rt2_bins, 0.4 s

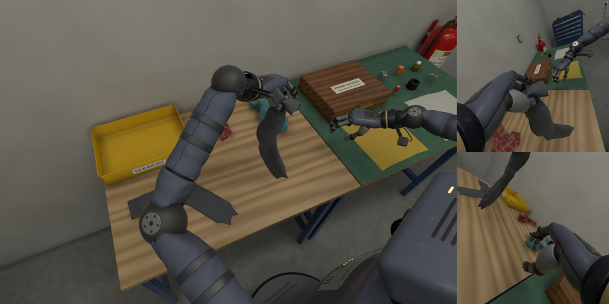R 439 -404 151, 35 26 -90, 73 53 43, 50, tips 15 15 125, 24 79 126, 6 80 125, -10 40 66, -21 39 60. L 502 -135 378, -16 -33 -93, -31 91 -26, 7, tips 23 -48 121, 23 -99 126, 5 -41 123, -10 -42 57, -22 -42 52. Base. Camera 159 264 875, 49 -32 -81, -56 -83 -1

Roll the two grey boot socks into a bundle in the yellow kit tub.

0 125 115 125 130 123 138 123 128 128 128 128 128 128 128 128 128 128 128 128 128 128 128 118 100 118 138 125 74 229 128 126 128 128 128 128 128 128 128 128 128 128 128 128 128 128 128 128
